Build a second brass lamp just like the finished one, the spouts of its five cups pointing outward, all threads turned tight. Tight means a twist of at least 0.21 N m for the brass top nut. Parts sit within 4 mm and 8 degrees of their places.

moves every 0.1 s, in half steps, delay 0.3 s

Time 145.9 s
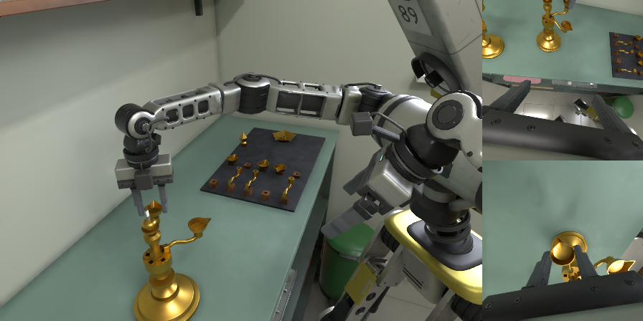C531 R444618394500600496599501517040e500567441 L534586353450582528550500587110e583553269

R500502500
hold
hold
R500500500500500500510
hold
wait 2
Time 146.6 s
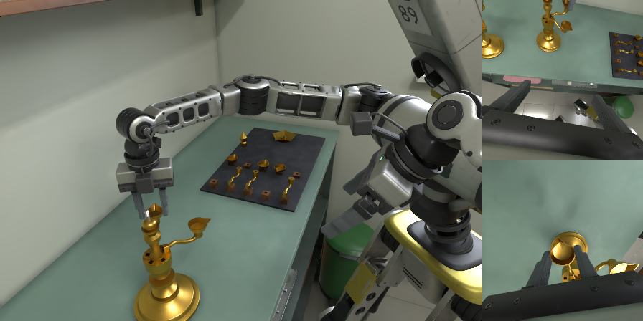C531 R444620393500600496598501517040e500568441 L534586353450582528550500587110e583553269

R500496500
R500488500
R502480502500498500500
R505474511500492500500
R511474525504480502500
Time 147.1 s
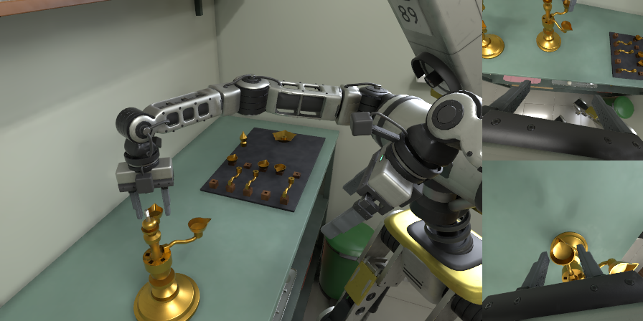C531 R444619393500600496599501517050e500567441 L534586353450582528550500587110e583553269

R519480541508466503500
R526492555510454503500
R528502568511444505500
R531508576511438505500
R533512576511436507500e528496586
